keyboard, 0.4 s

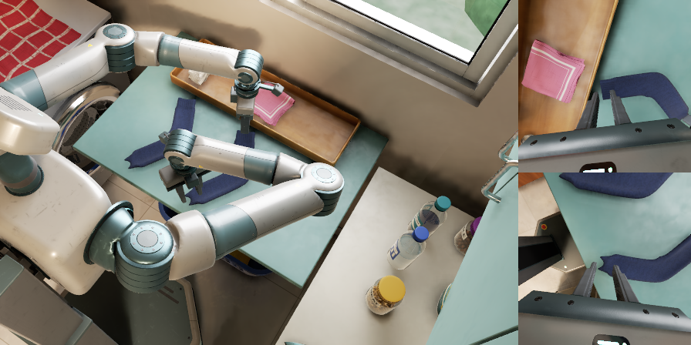R -128 1306 616, 2 100 0, 87 -2 49, 39. L 23 1289 841, 0 100 -3, -8 -3 -100, 26. Base. Camera 2205, 4 88 47, 100 -5 0

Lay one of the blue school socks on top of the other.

R> f20 q1 L> a1 f29 w1
